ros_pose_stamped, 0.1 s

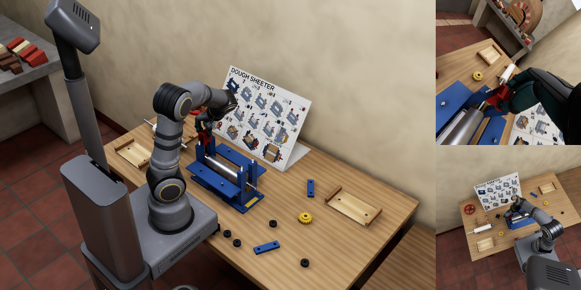R 369 161 1008, 0 0 -100, 2 100 0, 24, tips 12 20 105, 18 56 105, 3 57 105. Base. Camera -493 -798 2015, 54 55 -64, 70 -71 -3
pose: {position: {x: 0.3694, y: 0.1611, z: 1.0079}, orientation: {x: -0.008, y: -1.000, z: 0.002, w: 0.001}}
gripper: {position: 0.0240}
thumb: {thumb_x: 0.0122, thumb_y: 0.0198, thumb_z: 0.1045}
index: {index_x: 0.0182, index_y: 0.0559, index_z: 0.1054}
middle: {middle_x: 0.0034, middle_y: 0.0568, middle_z: 0.1048}
base: {forward: 0.0000, left: 0.0000, turn_left: 0.000}

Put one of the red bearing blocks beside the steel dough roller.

pose: {position: {x: 0.3687, y: 0.1609, z: 0.9876}, orientation: {x: -0.007, y: -1.000, z: 0.002, w: 0.001}}
gripper: {position: 0.0093}
thumb: {thumb_x: 0.0135, thumb_y: 0.0366, thumb_z: 0.1004}
index: {index_x: 0.0171, index_y: 0.0442, index_z: 0.1015}
middle: {middle_x: 0.0035, middle_y: 0.0520, middle_z: 0.1032}
base: {forward: -0.0001, left: 0.0001, turn_left: 0.000}
